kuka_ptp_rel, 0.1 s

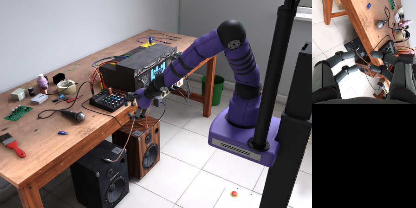R joints -90 35 -55 125 3 -1 70, 502 295 897, 68 7 -73, 68 -43 60, 33, tips 18 -27 131, 18 22 131, -18 22 131, -18 -22 131. Torso joints 462. Camera -245 1186 1613, 48 -71 -51, -83 -55 -1

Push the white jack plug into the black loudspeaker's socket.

PTP_REL {A1 1.66, A2 1.28, A3 1.44, A4 1.07, A5 4.24, A6 -5.11, A7 3.96}
GRIP(26.3)
SET_thumb({thumb_x 0.0, thumb_y -0.9, thumb_z -0.9})
SET_index({index_x 0.0, index_y -2.2, index_z -1.0})
SET_middle({middle_x 0.0, middle_y -2.2, middle_z -1.1})
SET_ring({ring_x 0.0, ring_y 2.2, ring_z -1.0})
